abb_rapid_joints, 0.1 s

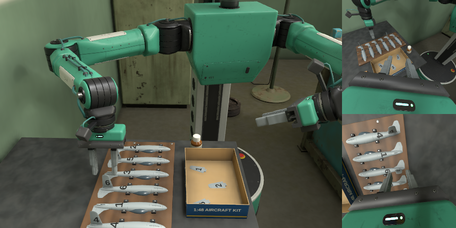R joints 87 70 -83 96 83 -86 -145, 603 -488 80, 16 -4 -99, -16 -99 1, 39. L joints 87 10 -74 56 -42 89 -92, 637 -88 218, -52 -69 -50, -70 68 -22, 39. Torso joints 491. Camera 1199 -401 589, -85 13 -51, 15 99 0
T_ROB_R: MoveAbsJ [86.6,70.2,-83.0,96.1,83.0,-86.4,-145.4], vmax, fine, tool0;
T_ROB_R: g_MoveTo 39.4;
T_ROB_L: MoveAbsJ [87.1,9.7,-73.9,55.5,-42.1,89.3,-91.6], vmax, fine, tool0;
T_ROB_L: g_MoveTo 39.0;
Set_torso [490.7];

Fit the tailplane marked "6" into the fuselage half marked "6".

T_ROB_R: MoveAbsJ [90.0,69.8,-81.5,95.4,84.6,-91.0,-145.9], vmax, fine, tool0;
T_ROB_L: MoveAbsJ [87.1,9.7,-73.9,55.6,-42.1,89.3,-91.6], vmax, fine, tool0;
Set_torso [491.6];
